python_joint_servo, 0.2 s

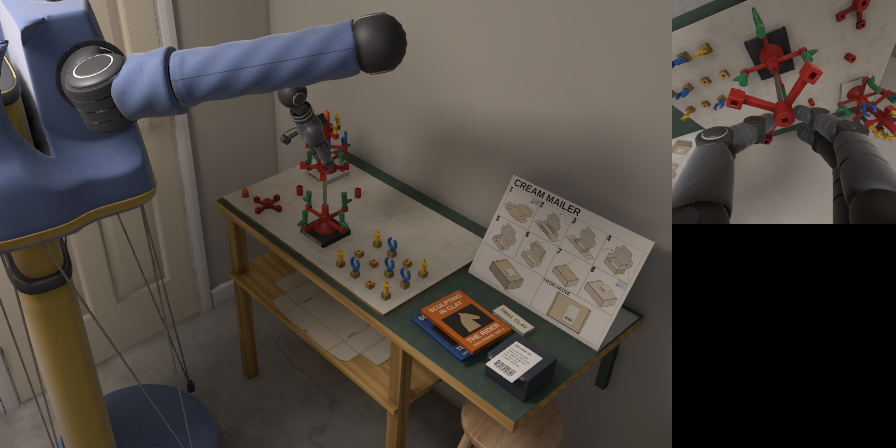R joints 105 34 -119 130 -62 -28 102, 668 -103 270, 41 9 -91, 16 97 17, 24, tips 0 -22 177, 15 20 179, -15 29 178. Torso joints 882. Base. Camera -224 -1682 1300, 42 71 -57, 86 -51 -1
arm.servo_j([1.834, 0.593, -2.074, 2.264, -1.079, -0.484, 1.781])
arm.gripper.move(0.024)
arm.move_thumb(0.000, -0.022, 0.177)
arm.move_index(0.015, 0.020, 0.179)
arm.move_middle(-0.015, 0.029, 0.178)
torso.move(0.882)
base.move(0.000, 0.000, 0.000)

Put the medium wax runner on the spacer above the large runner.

arm.servo_j([1.824, 0.592, -2.075, 2.260, -1.074, -0.494, 1.778])
arm.gripper.move(0.009)
arm.move_thumb(0.000, -0.014, 0.174)
arm.move_index(0.015, 0.009, 0.175)
